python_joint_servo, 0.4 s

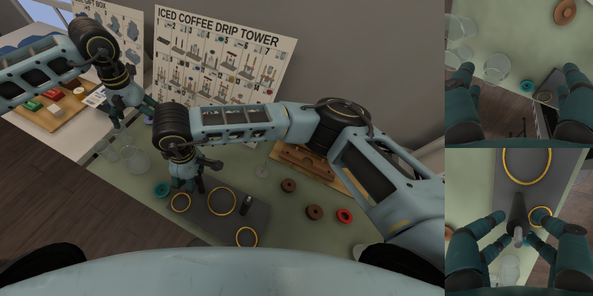R joints 75 2 -86 103 -104 97 115, 314 88 874, 0 0 -100, -97 25 0, 33, tips 19 -25 131, 19 24 131, -19 19 130, -19 -18 130. L joints 88 57 -83 107 -90 95 -41, 463 242 941, 0 0 -100, 0 -100 0, 112, tips 19 66 131, 19 -66 131, -19 -66 131, -19 66 131. Torso joints 650. Base. Head 0 58. Camera 123 2 1335, 53 0 -85, 0 -100 0
right.servo_j([1.304, 0.028, -1.502, 1.796, -1.824, 1.690, 2.000])
right.gripper.move(0.033)
right.move_thumb(0.019, -0.025, 0.131)
right.move_index(0.019, 0.024, 0.131)
right.move_middle(-0.019, 0.019, 0.130)
right.move_ring(-0.019, -0.018, 0.130)
left.servo_j([1.530, 0.999, -1.446, 1.862, -1.568, 1.665, -0.709])
left.gripper.move(0.112)
left.move_thumb(0.019, 0.066, 0.131)
left.move_index(0.019, -0.066, 0.131)
left.move_middle(-0.019, -0.066, 0.131)
left.move_ring(-0.019, 0.066, 0.131)
torso.move(0.650)
base.move(0.000, 0.000, 0.000)
head.move(0.001, 1.012)

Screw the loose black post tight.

right.servo_j([1.378, 0.047, -1.568, 1.871, -1.756, 1.624, 0.930])
right.gripper.move(0.032)
right.move_thumb(0.019, -0.024, 0.131)
right.move_middle(-0.019, 0.023, 0.131)
right.move_ring(-0.019, -0.023, 0.131)
head.move(-0.001, 1.010)
